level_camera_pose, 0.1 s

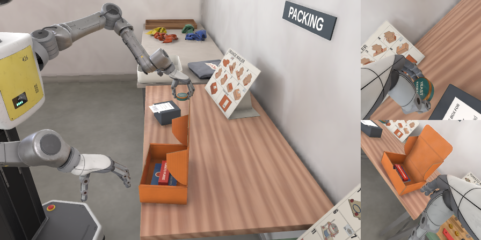R -216 584 604, 8 100 4, 88 -9 48, 104, tips 9 -10 133, 25 113 135, 7 113 136, -12 113 132. L 16 634 1328, 2 100 6, -100 2 2, 53, tips 13 -15 134, 25 -83 135, 6 -85 135, -11 -79 132. Base. Camera 756, 0 51 86, 100 -1 0
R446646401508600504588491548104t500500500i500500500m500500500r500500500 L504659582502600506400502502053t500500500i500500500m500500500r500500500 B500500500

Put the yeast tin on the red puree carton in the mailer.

Rt500501500r500499500 L497659569502600506400502503038t500481498i499510499m500506499r500501500
